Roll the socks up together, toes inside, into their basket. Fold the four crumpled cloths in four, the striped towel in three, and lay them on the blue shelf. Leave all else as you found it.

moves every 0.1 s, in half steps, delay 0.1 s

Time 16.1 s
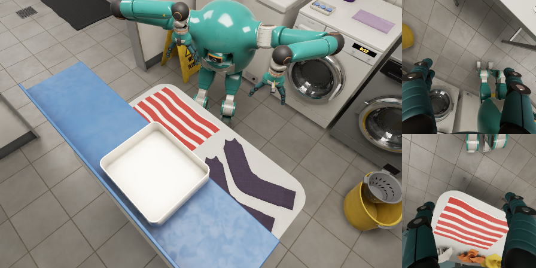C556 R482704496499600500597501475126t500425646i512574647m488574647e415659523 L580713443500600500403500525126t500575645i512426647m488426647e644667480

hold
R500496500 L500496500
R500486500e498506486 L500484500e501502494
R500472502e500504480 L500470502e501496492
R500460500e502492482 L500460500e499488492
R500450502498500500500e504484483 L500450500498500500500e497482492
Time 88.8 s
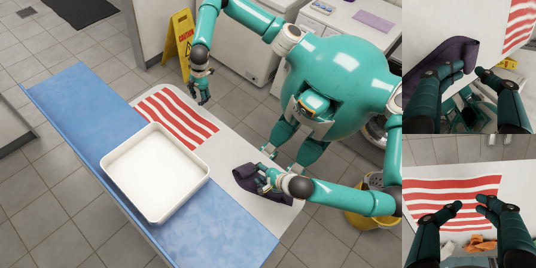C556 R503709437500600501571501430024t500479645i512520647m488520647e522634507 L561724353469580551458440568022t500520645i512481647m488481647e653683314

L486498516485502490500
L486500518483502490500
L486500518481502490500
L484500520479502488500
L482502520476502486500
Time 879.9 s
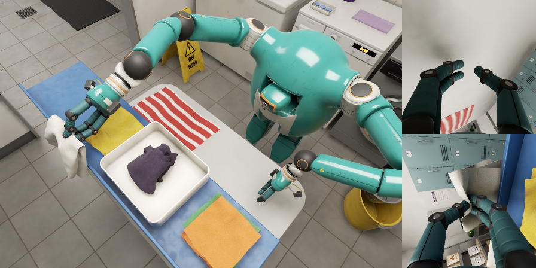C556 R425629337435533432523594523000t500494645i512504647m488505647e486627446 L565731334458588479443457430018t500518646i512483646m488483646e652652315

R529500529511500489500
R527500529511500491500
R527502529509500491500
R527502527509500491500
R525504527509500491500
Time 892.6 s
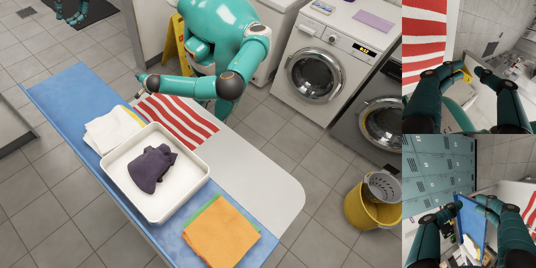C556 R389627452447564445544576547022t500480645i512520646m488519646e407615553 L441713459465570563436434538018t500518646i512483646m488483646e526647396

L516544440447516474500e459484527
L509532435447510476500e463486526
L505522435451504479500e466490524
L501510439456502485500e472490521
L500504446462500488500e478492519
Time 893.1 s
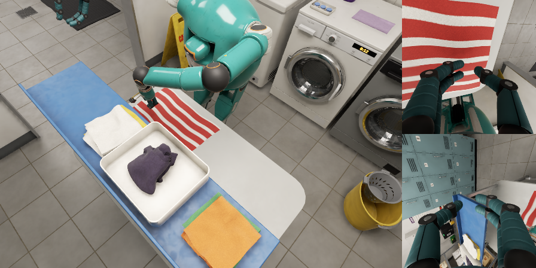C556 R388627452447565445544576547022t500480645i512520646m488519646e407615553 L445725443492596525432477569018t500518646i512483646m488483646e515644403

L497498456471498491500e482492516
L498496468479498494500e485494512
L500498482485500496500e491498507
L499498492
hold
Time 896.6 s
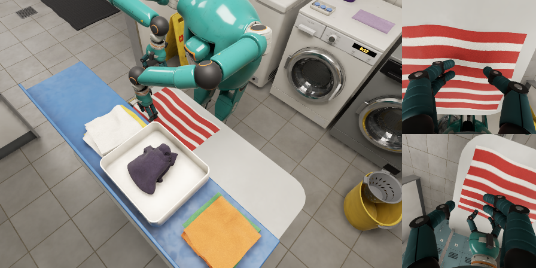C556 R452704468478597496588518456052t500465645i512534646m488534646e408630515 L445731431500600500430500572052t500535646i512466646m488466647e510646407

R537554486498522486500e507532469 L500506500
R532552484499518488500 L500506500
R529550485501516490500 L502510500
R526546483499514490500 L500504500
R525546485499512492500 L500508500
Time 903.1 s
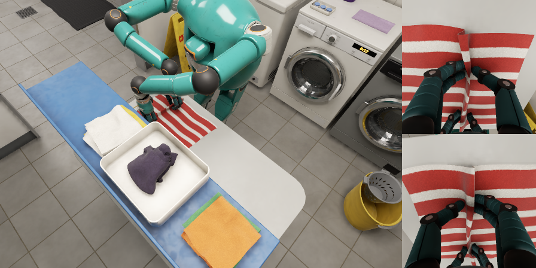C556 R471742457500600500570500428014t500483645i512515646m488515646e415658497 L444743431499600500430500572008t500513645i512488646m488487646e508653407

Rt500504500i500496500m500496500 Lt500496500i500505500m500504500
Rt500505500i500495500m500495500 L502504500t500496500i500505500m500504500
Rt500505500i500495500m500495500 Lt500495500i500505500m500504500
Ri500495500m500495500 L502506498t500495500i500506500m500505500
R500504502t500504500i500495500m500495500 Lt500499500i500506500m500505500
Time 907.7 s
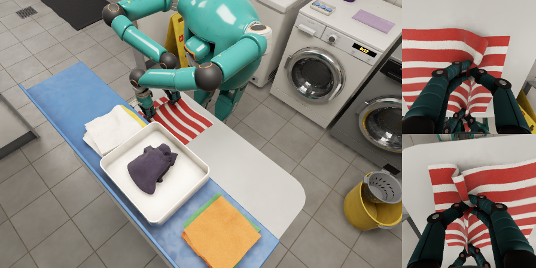C556 R471732456500600500570499428000t500492645i512503646m488504647e414652498 L445732430500600500430500572000t500508645i512497647m488498645e510648406

R506454497 L504454498
R506450495 L506452495
R507448493 L506448495
R507446493e508464499 L505446493
R508444495e508462501 L505444493
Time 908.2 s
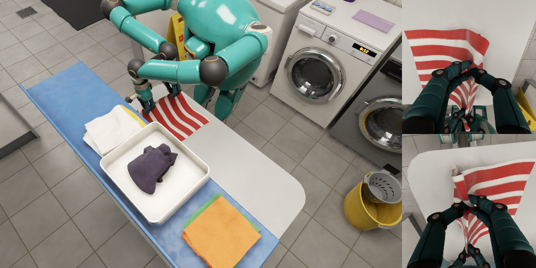C556 R472719454501600500570499428000t500492645i512503646m488504647e414645499 L446719429500600500430500572000t500508645i512497647m488498645e513640405

R506442495e506464503 L506442495
R506442495 L506442495
R504444498502498500500 L506444495502498498500
R500442500502494500500 L504442496500494498500
R496444502500490500500 L504446496500490500500
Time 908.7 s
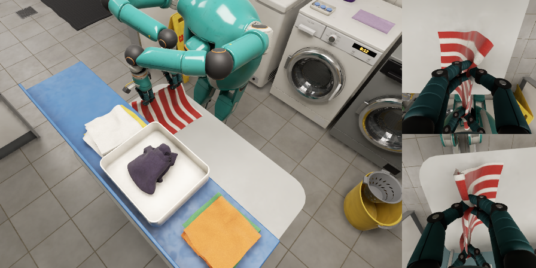C556 R473703453500600500570500429000t500492645i512503646m488504647e416636500 L448703428500600500429500571000t500508645i512497647m488498645e517632405

R494448503500488500500 L502448496500488500500
R494450503500488500500 L502450496500488500500e507470509
R492454503500490500500 L502452496500490500500
R490456503500492500500 L501456494500490500500
R490462505500492500500 L502464496500490498500
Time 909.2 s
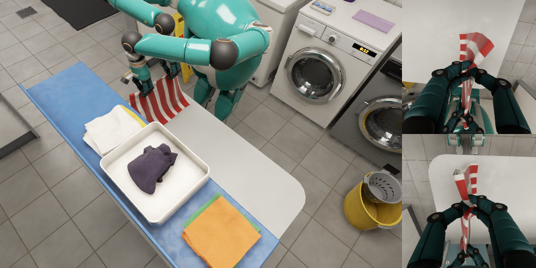C556 R471689454500600500577500436000t500492645i512503646m488504647e416629503 L448689427500600500423500564000t500508645i512497647m488498645e520625407

R492462505500492500500 L500464496500492500500
R490466503500492500500 L500464498500494500500
R490468503500492500500e499482512 L500468498500492500500
R490470505502492500500 L500470496500492500500
R492474505502494500500 L500472496500494500500
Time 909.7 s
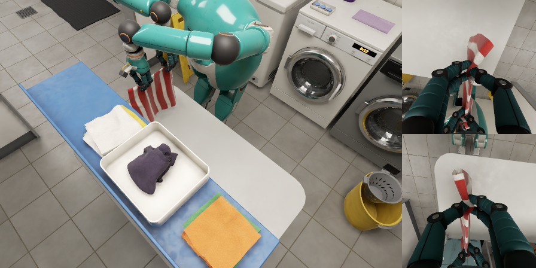C556 R469680455500600500582500442000t500492645i512503646m488504647e416625506 L448680426500600500418500557000t500508645i512497647m488498645e521621408

R496484502
L500496500
R500500500
hold
hold
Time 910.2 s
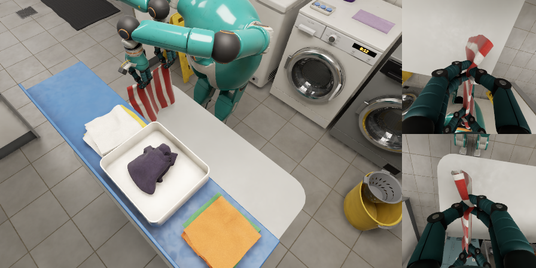C556 R468677456501600500583500444000t500492645i512503646m488504647e416624508 L448676425500600500417500556000t500508645i512497647m488498645e521619409

hold
hold
L500502500
hold
hold
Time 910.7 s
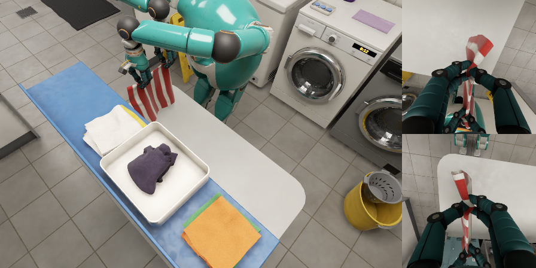C556 R468677456501600500583500444000t500492645i512503646m488504647e416624508 L448677425500600500417500556000t500508645i512497647m488498645e521619409

hold
hold
hold
hold
hold
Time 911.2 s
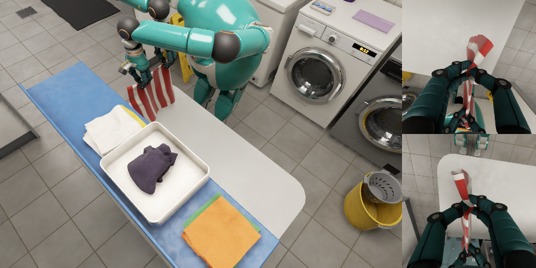C556 R468677456501600501583500444000t500492645i512503646m488504647e416624508 L448677425500600500417500556000t500508645i512497647m488498645e521619409

hold
hold
hold
hold
hold
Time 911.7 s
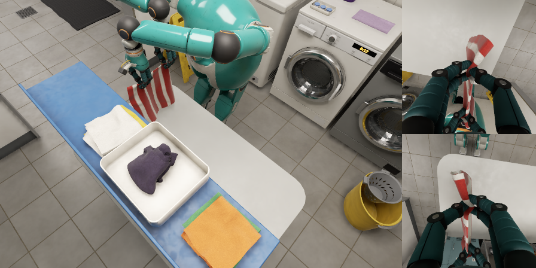C556 R468677456501600501583500444000t500492645i512503646m488504647e416624508 L448677425500600500417500556000t500508645i512497647m488498645e521619409

hold
R494492503500494502500 L502492498500494500500
R489482505500488502500 L506482495500488502500
R487478506500484502500 L508478495500484504500
R487478506500484504500 L506478495502484504500
R486478504500484504500 L506478495502484502500
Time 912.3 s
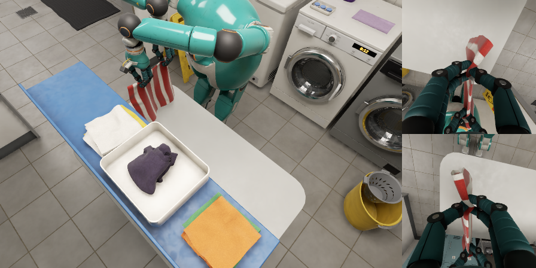C556 R466674456499600501587501450000t500492645i512503646m488504647e415623509 L449674425498600500413499549000t500508645i512497647m488498645e523618408

R484478504500484504500 L505478493500484502500
R484478504500484504500 L507478493500484504500
R484476502500482504500 L508476495500482504500
R484474502500480504500 L508474495500480504500
R482472502500480504500 L507472493500480504500
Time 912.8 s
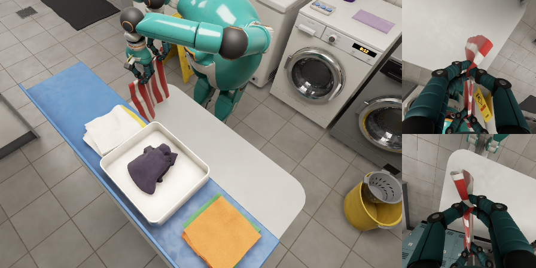C556 R462668457496600501593504465000t500492645i512503646m488504647e415621511 L451668423495600501407495535000t500508645i512497647m488498645e526615408

R480472502500480504500e501486510 L507472493500480504500e515480506
R478470500500478504500e506474515 L506470495502478504500
R478470500501476506500e508470517 L508470495502476504500
R478468498501476506500e507476513 L508468495501474506500
R477470496503474506500e506480513 L508470495501474506500
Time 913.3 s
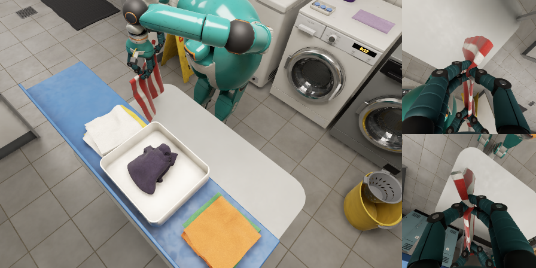C556 R456660458492600500598508484000t500492645i512503646m488504647e416616514 L452660422491600501402491515000t500508645i512497647m488498645e530610409

R475468495501474506500e510472517 L505466493500474504500
R477466494501472506500e512468519 L505466493500472504500
R477466492501472508500e512470517 L506466497501472508500
R477468490497474510500e509478511 L506470495499474510500
R477464488494474515500e512474517 L506464495494476515500e512486503
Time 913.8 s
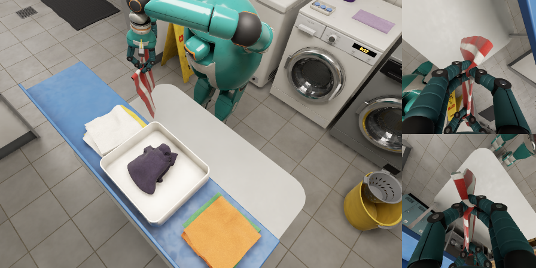C556 R450651456487599499599514509000t500492645i512503646m488504647e419609518 L454651420486599498401486490000t500508645i512497647m488499645e535606411

R473466489494474515500e512474519 L504466496494474515500e526486503
R471468489494474515500e508482515 L504470498494474515500e525482507
R472464487492474517500 L504462496492474515500e528476513
R472468483492476517500 L504468496494476515500e521478512
R470470481492476515500 L501470494494476515500e519482510
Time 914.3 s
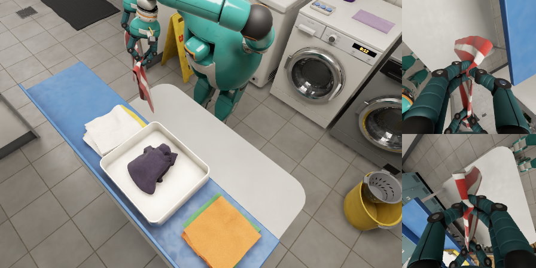C556 R442641453475596488591528532000t500492645i512503646m488504647e421604522 L455641419474596488409472468000t500508645i512497647m488499645e541601413

R472468481492476515500 L499468494494476515500
R472478481494476515500 L497476494493476513500
R472476479493476513500 L497474494494476515500
R474476479493478513500 L497474494494478515500
R476476479493480513500 L497478494493478513500
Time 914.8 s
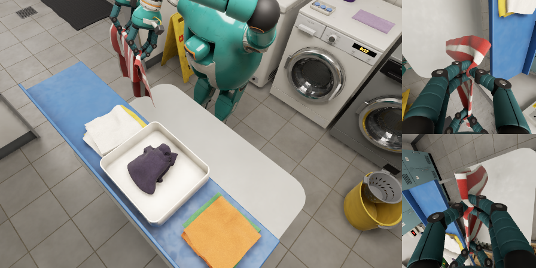C556 R434634447466591476577541549000t500493645i512503646m488504647e420603524 L454634417466591476423458451000t500508645i512497647m488499645e545596415

R478480478492482515500 L497480494493482513500
R478482478492484515500 L495482494491486513500
R478484480489490513500 L493484493489490513500
R480486480485494514500 L489486489487492513500
R480488480485496514500 L486488485485494514500
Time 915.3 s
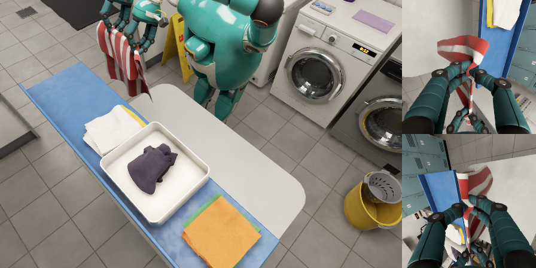C556 R428629442461585465564553556000t500493645i512503646m488504647e419604525 L453628415460585465436447444000t500507645i512497647m488499645e547594418

R480490480487496513500 L484488484485496514500
R482490480487496513500 L484490482487496513500
R482492480487496513500 L484492482489496513500
R482492482489496511500 L484492484489496511500
R482492482489496511500 L484490484489496511500
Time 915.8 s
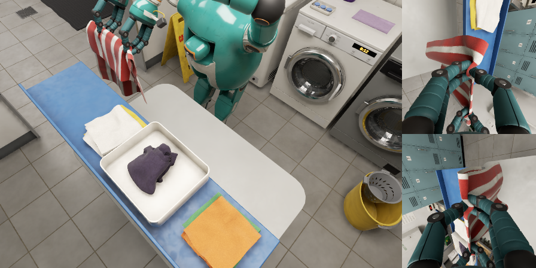C556 R422625436451573452553568551000t500493645i512503646m488504647e418605526 L448625410451573452448432449000t500507644i512497647m488499645e548593418

R482492482489496511500 L482492484489496511500
R484494484491496509500 L484494484491498509500
R491496491494498505500 L491496489495498507500
L498498496
hold
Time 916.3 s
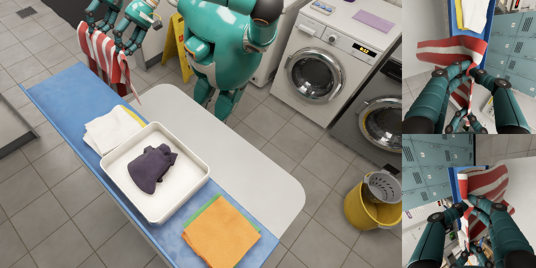C556 R418623431447565445545576547000t500493645i512503646m488504647e417606527 L444623406447565445455424453000t500507644i512497647m488499645e547593419

hold
hold
hold
hold
hold
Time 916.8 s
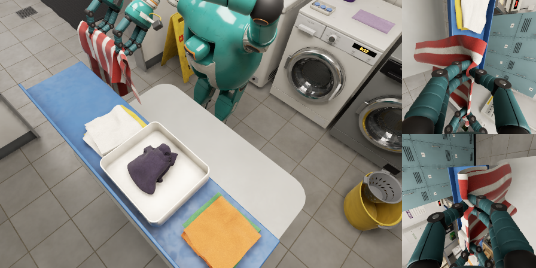C556 R418623431447565445545576546000t500493645i512503646m488504647e417606527 L444623406447564445456423453000t500507644i512497647m488499645e547593419

hold
hold
hold
hold
hold
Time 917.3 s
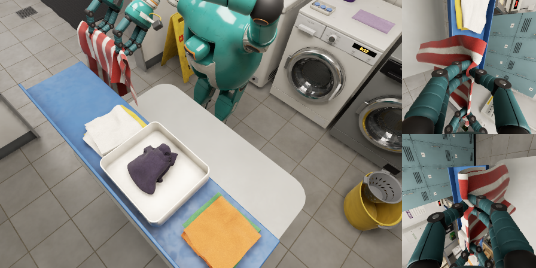C556 R418623431447565445545576546000t500493645i512503646m488504647e417606527 L444623406447564445456423453000t500507644i512497647m488499645e547593419

hold
hold
hold
hold
hold
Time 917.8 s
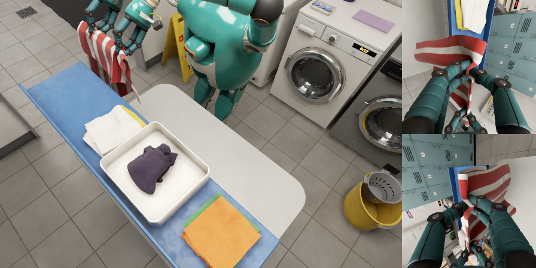C556 R418623431447565445545576546000t500493645i512503646m488504647e417606527 L444623406447564445456423453000t500507644i512497647m488499645e547593419

hold
hold
hold
hold
hold
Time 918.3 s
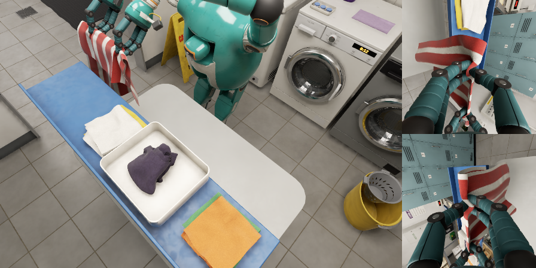C556 R418623431447565445545576546000t500493645i512503646m488504647e417606527 L444623406447564445456423453000t500507644i512497647m488499645e547593419

hold
hold
hold
R500502500 L500502500e501496506
R496508498 L498508496
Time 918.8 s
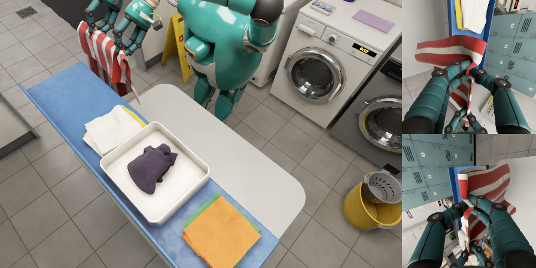C556 R418623431447565445545576546000t500493645i512503646m488504647e417606527 L444623406447564445456423453000t500507644i512497647m488499645e547593419

R493516495 L494516497
R491518493 L491518493
R491520493 L491520491
R491520493 L491520491
R489520491 L489518491
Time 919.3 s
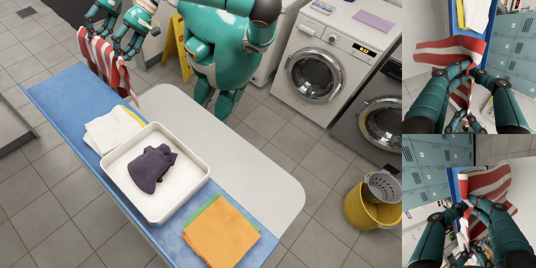C556 R416628430447565445545576546000t500493645i512503646m488504647e415609526 L443627404447564445456424453000t500507644i512497647m488499645e546594418

R487520487 L489518489
R486518485 L486518485
R484518482498500502500 L484520482498500500500
R482518480 L482520480
R478520478498500502500 L478518478498500502500
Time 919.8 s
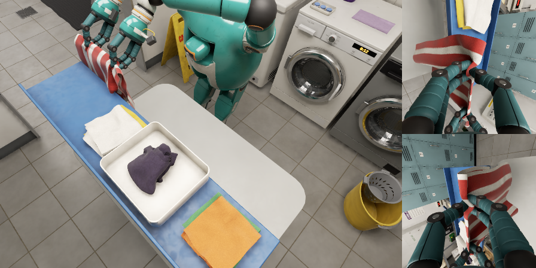C556 R412633426447564445544577546000t500493645i512503646m488504647e414611525 L439633401447564444456423454000t500507644i512497647m488499645e543596417

R475518477498500502500 L475516475
R475514473496500502500 L475514473498500502500
R475510473 L475510473496500502500
R475506473496500502500 L475506475496500504500
R475504475496500504500 L477504474496500504500e488504501
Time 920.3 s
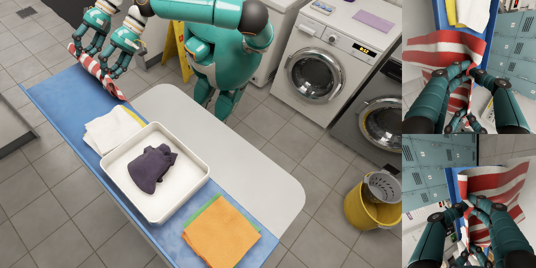C556 R406637419446562444543578544000t500493645i512503646m488504647e413615521 L432636394446562443457421455000t500507644i512497647m488499645e538600415

R477504476494500505500 L477502474494500505500
R479502476494500505500 L477500476494500505500
R477502476496500504500 L479504476496500504500
R479500478496500504500 L479502478496500504500
R482502480496500504500 L482500480496500504500
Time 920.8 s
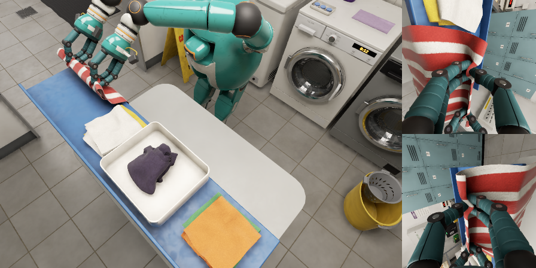C556 R399637413443558441540582541000t500493645i512503646m488504647e413618517 L426637387443558441460418458000t500507644i512496647m488499645e534602415

R482502482496500502500 L482500484496500504500
R484500484496500502500 L484500484496500502500
R484500486496500502500 L484500484496500502500
R486500485496500502500 L486500485
R486500485 L489502487498500502500
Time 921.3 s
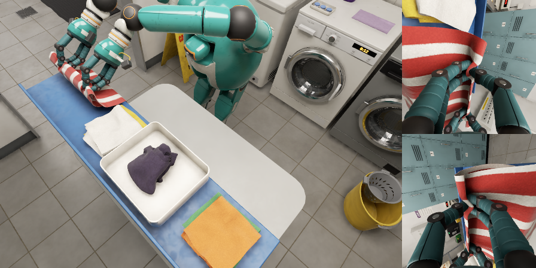C556 R395637408442555440538584539000t500493645i512503646m488504647e413620515 L421637382442554439463416461000t500507644i512496647m488499645e530604415

R493500491498500502500 L493500493498500502500
R498500498 L498500496
hold
hold
hold
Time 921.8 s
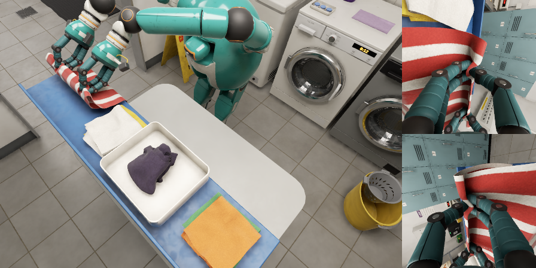C556 R393637407441553439537585538000t500493645i512503646m488504647e414620514 L420637381441553439463415462000t500507644i512496647m488499645e529605414

hold
hold
hold
hold
hold
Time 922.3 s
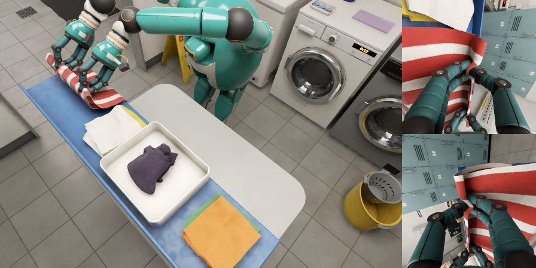C556 R393637407441553439537585538000t500493645i512503646m488504647e414620514 L420637381441553439463415462000t500507644i512496647m488499645e529605414

hold
hold
hold
hold
hold
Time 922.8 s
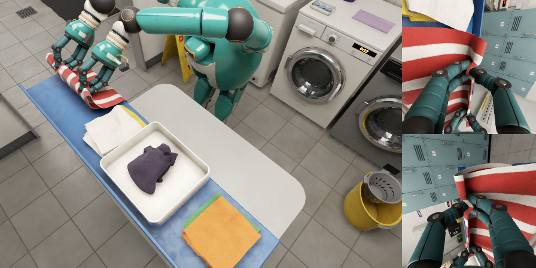C556 R393637407441553439537585538000t500493645i512503646m488504647e414620514 L420637381441553439463415462000t500507644i512496647m488499645e529605414

hold
hold
hold
hold
hold
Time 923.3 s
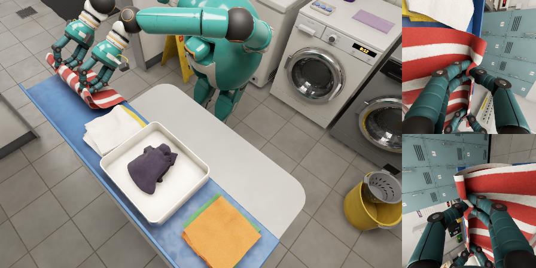C556 R393637407441553439537585538000t500493645i512503646m488504647e414620514 L420637381441553439463415462000t500507644i512496647m488499645e529605414

hold
hold
R498500498
R495500494 L495498494
R491498491498500502500 L489498489498500502500
R487498487496500504500 L487498487496500504500
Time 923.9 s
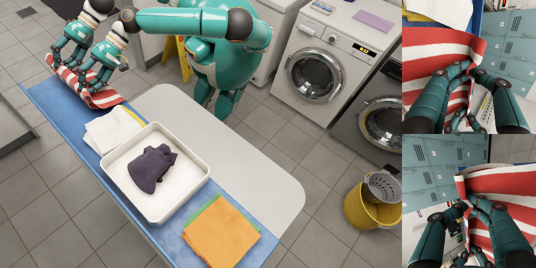C556 R393637406441553439537585538000t500493645i512503646m488504647e414620513 L420637381441553439463415462000t500507644i512496647m488499645e528605414

R486498485496500504500 L487496487
R486494483496500504500 L486494485496500502500
R484492484496500504500 L484494484494500505500
R482492482494500505500 L482494480494500505500
R482492480494500505500 L482492480494500505500
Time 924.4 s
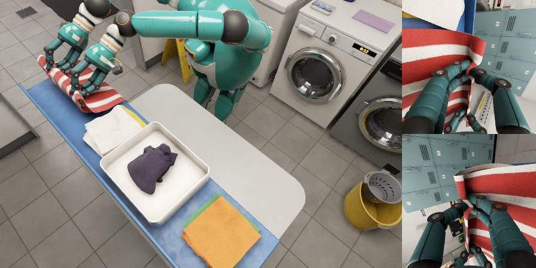C556 R389636402439549437534587535000t500493645i512503646m488504647e415622511 L415635376440548437467412465000t500507644i512496647m488499645e525607415

R482490480494500505500e509498489 L480490480495500507500
R480488480494500505500 L479488478495500507500
R480486480494500505500 L481488478494500505500
R479490478494500505500 L482488480494500505500
R482486480495500507500 L482486482494500505500
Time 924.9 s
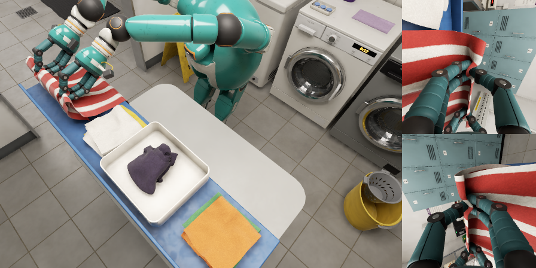C556 R383633396437543435530590531000t500493645i512503646m488504647e417622507 L410632370437543435471410469000t500507644i512496647m488499645e521610415

R482484482495500507500 L482484482494500505500
R484484484494500505500 L484484484496500504500
R486486485494500503500 L486486485496500504500
R489488487496500504500 L487488487496500504500
R489488487496500504500 L489488487496500504500
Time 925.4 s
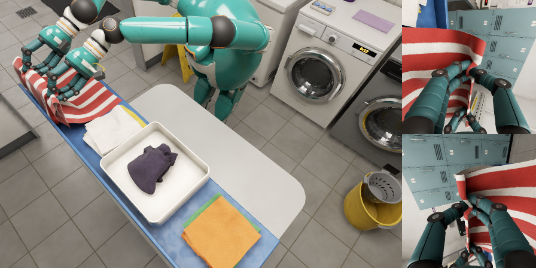C556 R379629391436537433526593526000t500493645i512503646m488504647e419623503 L405628366436538433474407473000t500507644i512496647m488499645e517613417

R489488489 L491488489496500504500
R491490491496500502500 L491490491496500502500
R495494494 L495494494
hold
hold
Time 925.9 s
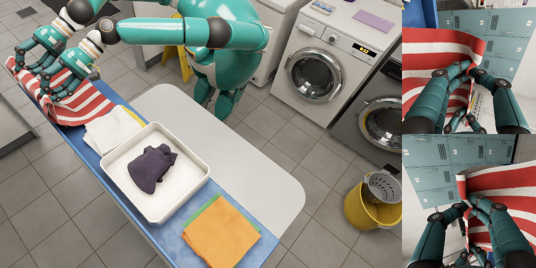C556 R376626389435534432524594524000t500493645i512503646m488504647e421624501 L403626364435535432476406475000t500507644i512496647m488499645e514614418

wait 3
R505500506502500500500 L504500504
R509498509504500498500 L509500509502500498500
R513498513 L511500511504500498500
R513498513502500498500 L511500513504500498500
R511500513504500498500 L509500513
